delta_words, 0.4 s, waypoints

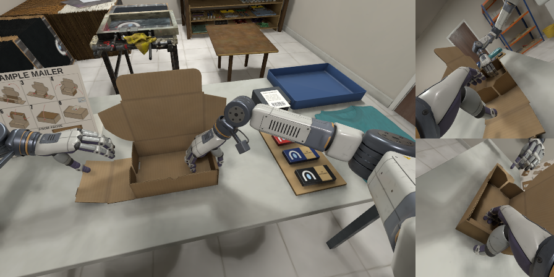R -4 533 394, 6 100 2, -99 7 -15, 68, tips 15 5 124, 21 90 125, 4 87 125, -13 89 122, -27 90 109. L -306 450 346, 51 85 10, -84 52 -16, 80, tips 15 0 124, 21 -96 125, 4 -94 125, -12 -95 122, -27 -95 107. Base. Head -12 46. Camera 553, 0 72 70, 100 0 0

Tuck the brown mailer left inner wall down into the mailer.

R right 1 down 8 tipright 1 open 4t501499500i500497501m499509502r500500500l500501499 L left 54 down 18 near 1 tipnear 1 tipleft 3 open 1t500501499i500502500m500500500r500500500l500500500
